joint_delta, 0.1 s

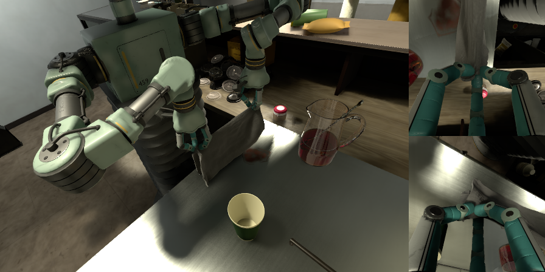R joints 84 18 -81 125 -133 122 150, 352 -25 1066, 0 1 -100, -8 100 1, 5, tips 0 -12 143, 4 1 142, -11 9 145. L joints 102 57 -101 138 -116 102 -95, 334 241 1070, -4 0 -100, -80 -60 4, 3, tips 0 12 145, 13 -4 144, -3 -1 146. Torso joints 468. Camera 769 -218 1519, -65 35 -68, 59 79 -15

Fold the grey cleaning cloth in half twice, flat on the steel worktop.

R522498532558536526510513t500520488i476488480m528481475 L517499540560561532587523t500477485i471513477m531517470
